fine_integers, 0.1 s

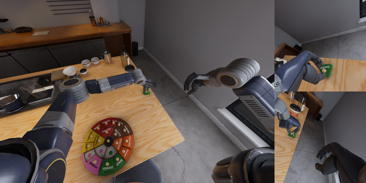R 450 -267 1151, 0 0 -100, 100 2 0, 15, tips 15 32 124, 24 62 126, 6 61 125, -10 40 66, -21 39 59. L 593 -52 993, 0 0 -100, -89 45 0, 21, tips 15 -29 125, 24 -65 126, 6 -64 125, -9 -40 66, -21 -39 59. Base. Camera 112 1 1530, 65 2 -76, 3 -100 0
45010,-26718,115145,-21990,-22428,61,1477,1517,3185,12427,2401,6193,12551,639,6132,12539,-955,4021,6579,-2133,3926,5928,59337,-5185,99343,16410,-26778,-36,2078,1526,-2872,12456,2355,-6455,12562,607,-6445,12536,-947,-4024,6576,-2131,-3873,5941,0,0,0

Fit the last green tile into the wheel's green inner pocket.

45012,-26714,115144,-21988,-22428,60,1466,1511,3197,12426,2400,6231,12552,638,6137,12537,-976,4048,6513,-2104,3924,5879,59345,-5139,98201,16422,-26766,-35,2072,1541,-2867,12454,2353,-6459,12560,605,-6450,12533,-948,-4024,6582,-2115,-3874,5951,-24,4,3
